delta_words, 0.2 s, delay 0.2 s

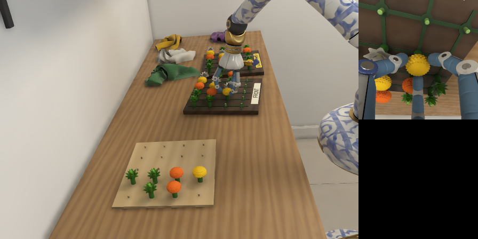R 119 599 1390, -18 98 0, -51 -9 -85, 35, tips 0 -25 146, 21 13 146, -24 13 147. Base. Camera 663, -5 45 89, 99 11 0

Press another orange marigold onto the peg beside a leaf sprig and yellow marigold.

R left 1 up 5 near 1 open 6t500497500i503502500m499502500 B500500500
